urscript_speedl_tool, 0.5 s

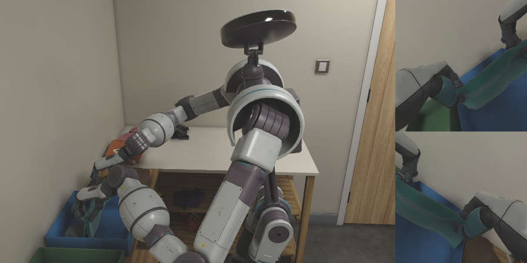R -418 866 1371, -21 98 1, -98 -21 -2, 5, tips 28 45 154, 29 73 155, 6 70 153. L -423 869 1154, -21 98 1, 97 21 -11, 5, tips 19 -47 153, 29 -72 155, 5 -72 154. Base. Camera 1815, 0 41 91, 100 0 0

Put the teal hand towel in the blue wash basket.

speedl(in_tool([0.003, -0.040, 0.063, 0.00, 0.00, 0.00]), a=5) # right
rq_move(255) # right
set_thumb([0.000, 0.000, 0.000]) # right
set_index([0.000, 0.000, 0.000]) # right
set_middle([0.000, 0.000, 0.000]) # right
speedl(in_tool([0.004, 0.038, 0.061, 0.00, 0.00, 0.00]), a=5) # left
rq_move(255) # left
set_thumb([0.000, 0.000, 0.000]) # left
set_index([0.000, 0.000, 0.000]) # left
set_middle([0.000, 0.000, 0.000]) # left
set_base([0.000, 0.000, 0.000])
